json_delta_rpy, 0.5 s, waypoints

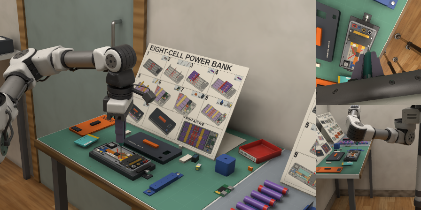R 591 -27 961, 0 0 -100, -66 -75 0, 14. Base. Camera 132 -912 1466, 51 77 -38, 84 -53 3

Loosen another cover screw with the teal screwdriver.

{"arm": {"position": {"x": 0.0, "y": 0.0, "z": -9.8}, "rotation": {"roll": 0.0, "pitch": 0.0, "yaw": -0.6}, "grip": 0.00}, "base": {"forward": 0.1, "left": 0.0, "turn_left": 0.0}}
